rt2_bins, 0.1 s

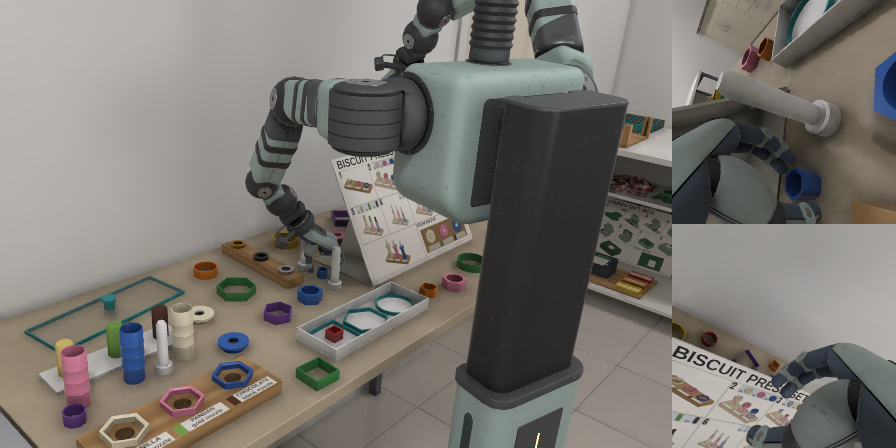R 447 -121 375, 0 1 -100, 97 -25 -1, 37, tips 13 15 105, 20 64 105, 5 64 105, -9 34 56. L 461 21 22, 17 -10 -98, 48 88 -1, 37, tips 13 -15 105, 20 -64 105, 6 -64 105, -8 -34 56. Base. Camera -671 754 681, 77 -52 -38, -54 -84 5

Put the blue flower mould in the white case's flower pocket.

0 128 128 128 128 128 128 138 128 128 128 128 128 128 128 128 128 128 128 128 128 128 127 128 128 128 139 128 128 128 128 128 128 128 128 128 128 128 128 128 128 128
